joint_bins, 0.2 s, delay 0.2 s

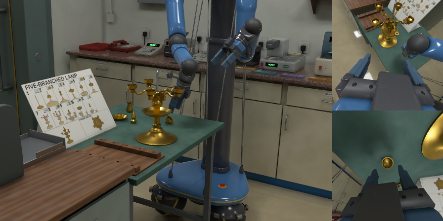R joints -41 24 61 -16 -98 -53, 458 37 85, 2 -34 -94, 100 7 0, 58. L joints 30 -5 135 43 -104 -48, 443 255 324, 56 -44 -71, -62 -78 -1, 94. Torso joints 729. Base. Camera 2198 1083 673, -81 -51 -28, -54 84 2

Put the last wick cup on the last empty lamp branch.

130 129 114 128 141 129 158 128 128 128 128 128 128 254 128 128 128 128
